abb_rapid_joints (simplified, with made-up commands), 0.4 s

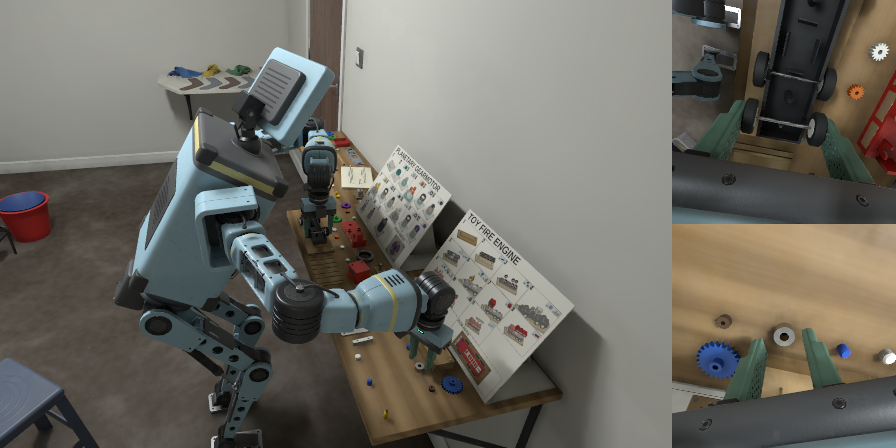R joints 124 81 -98 91 -89 84 -18, 464 -549 37, 0 0 -100, -48 88 0, 36. L joints 126 20 -96 125 91 -84 15, 349 38 58, 0 0 -100, 100 1 0, 71. Torso joints 345. Base. Camera 33 -1229 871, 25 82 -51, 96 -27 4
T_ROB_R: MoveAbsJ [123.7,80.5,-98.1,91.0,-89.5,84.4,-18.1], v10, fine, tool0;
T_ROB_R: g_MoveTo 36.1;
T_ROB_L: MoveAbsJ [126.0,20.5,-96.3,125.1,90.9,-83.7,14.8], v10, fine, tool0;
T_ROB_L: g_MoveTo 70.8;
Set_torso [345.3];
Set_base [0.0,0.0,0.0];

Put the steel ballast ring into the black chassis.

T_ROB_R: MoveAbsJ [121.7,80.3,-98.6,90.8,-89.8,81.8,-17.5], v50, fine, tool0;
T_ROB_R: g_MoveTo 13.1;
T_ROB_L: MoveAbsJ [124.5,20.4,-97.7,124.9,88.6,-83.0,14.9], v40, fine, tool0;
T_ROB_L: g_MoveTo 61.8;
Set_base [0.0,0.1,0.0];
